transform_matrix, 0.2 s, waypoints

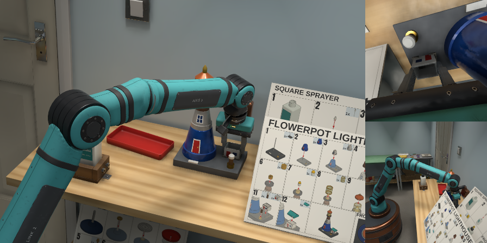R 946 -211 56, 17 5 -98, -28 96 0, 50. Camera -544 -969 1069, 73 47 -49, 57 -82 5
matrix: -0.944 -0.281 0.175 0.946 -0.277 0.960 0.047 -0.211 -0.181 -0.004 -0.983 0.056; gripper: 0.050

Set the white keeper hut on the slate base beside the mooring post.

matrix: -0.943 -0.281 0.177 0.946 -0.277 0.960 0.047 -0.211 -0.183 -0.004 -0.983 0.055; gripper: 0.061
